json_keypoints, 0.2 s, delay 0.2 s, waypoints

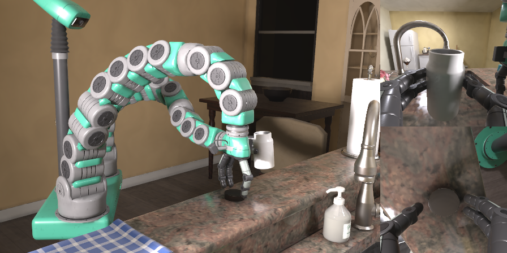R 524 -538 32, 0 0 -100, -36 93 0, 67, tips 0 -43 145, 12 42 146, -12 41 147. L 624 -418 110, 59 -81 5, -81 -59 -6, 52, tips 0 37 145, 12 -33 146, -12 -33 146. Camera 305 -1628 430, 8 98 -20, 100 -8 2
{"right": {"points": [523.2, -537.9, 151.6, 539.6, -578.4, 31.7, 507.8, -497.2, 31.6], "thumb": [0.0, -43.0, 145.3], "index": [11.5, 41.5, 146.4], "middle": [-11.5, 41.0, 146.5]}, "left": {"points": [554.1, -320.8, 104.3, 595.3, -439.1, 107.9, 653.5, -396.7, 112.3], "thumb": [0.0, 36.6, 144.8], "index": [11.5, -32.7, 146.4], "middle": [-11.5, -32.5, 145.9]}}

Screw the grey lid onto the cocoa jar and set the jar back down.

{"right": {"points": [522.6, -537.4, 171.7, 541.3, -583.7, 51.6, 504.7, -490.4, 51.8], "thumb": [0.0, -49.6, 145.1], "index": [11.5, 48.0, 146.2], "middle": [-11.5, 48.6, 146.3]}, "left": {"points": [552.9, -321.6, 104.6, 600.8, -435.2, 108.8, 646.7, -401.4, 112.3], "thumb": [0.0, 4.9, 134.7], "index": [11.5, -7.4, 139.8], "middle": [-11.5, -5.5, 138.2]}}
